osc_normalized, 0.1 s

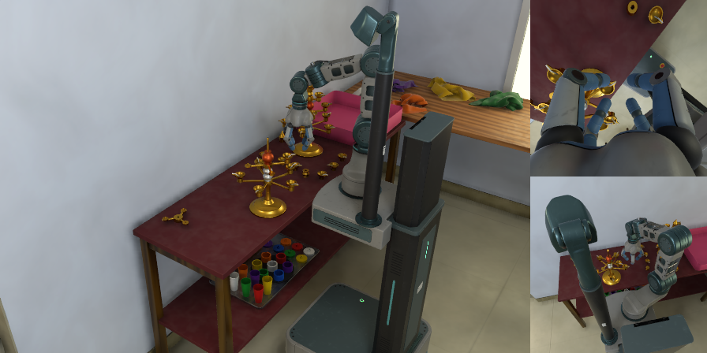R 376 -63 242, 0 0 -100, -98 19 -1, 46, tips 0 -33 157, 33 0 157, 0 32 157, -33 0 158. Base. Camera -709 1617 1273, 51 -69 -51, -80 -60 0

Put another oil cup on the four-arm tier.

[-0.005, -0.123, -0.116, 0.003, 0.005, -0.123, 0.43, 0.000, 0.000, 0.000, 0.000, 0.000, 0.000, 0.000, 0.000, 0.000, 0.000, 0.000, 0.000, 0.000, 0.000, 0.000]
